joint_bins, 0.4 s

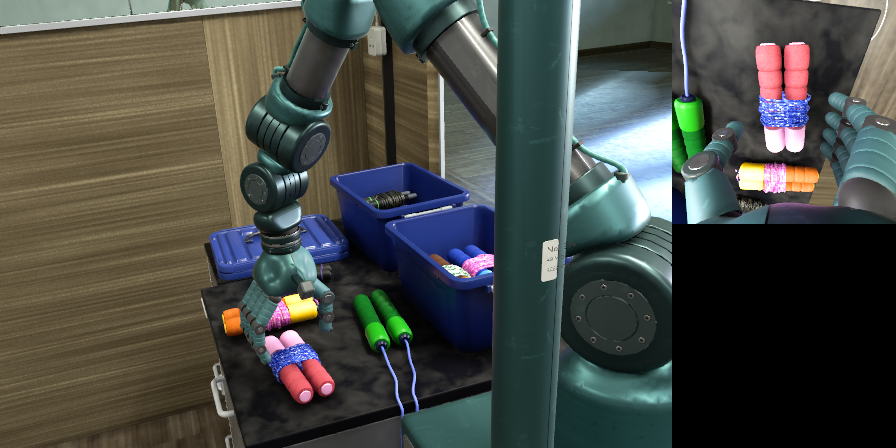R joints -34 35 119 0 26 -62, 422 271 786, 0 0 -100, -11 99 0, 94, tips 0 -57 144, 35 55 147, 12 55 147, -12 55 147, -35 55 147. Camera -447 438 1307, 89 -26 -37, -31 -95 -7

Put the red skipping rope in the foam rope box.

128 145 129 128 110 128 161 128 134 128 128 121 128 128 121 128 128 121 128 128 121 128
